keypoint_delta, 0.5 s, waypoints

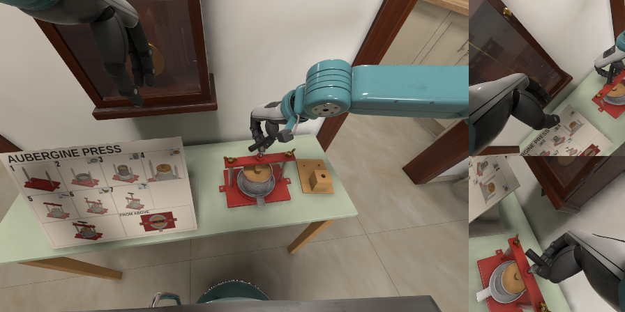R 75 365 338, 1 100 -1, -61 2 79, 10, tips 15 32 124, 21 57 125, 4 57 125. L -136 150 245, 0 100 0, 3 0 -100, 32, tips 15 -23 125, 21 -70 126, 4 -70 125. Base. Head -2 52. Camera 602, 0 79 62, 100 0 0

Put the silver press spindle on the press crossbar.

R500509500494500507508500493t501514496i499490497m500495498 L500500501500499503500499494t500500500i500500500m501500501 B500500500
